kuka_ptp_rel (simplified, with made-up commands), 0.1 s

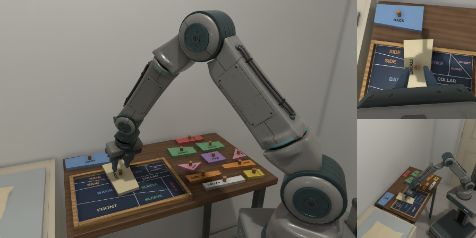R joints 28 36 -5 106 -21 17 41, 540 -339 68, 25 -33 -91, -80 -59 0, 36. Torso joints 507. Base. Camera 340 449 554, 0 -93 -36, -100 -1 2

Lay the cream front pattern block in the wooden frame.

PTP_REL {A1 -0.54, A2 0.51, A3 -0.61, A4 -0.09, A5 -0.18, A6 -0.41, A7 0.36}
